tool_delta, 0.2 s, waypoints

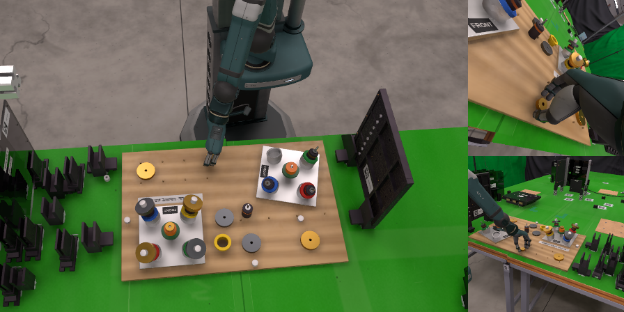R 4 1419 773, -17 98 1, -16 -1 -99, 35, tips 15 22 125, 21 72 125, 4 72 126. Base. Camera 1448, 5 88 48, 100 -6 0

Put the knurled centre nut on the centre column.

R500500500500500500484t500507500i500493500m500490500 B501500500
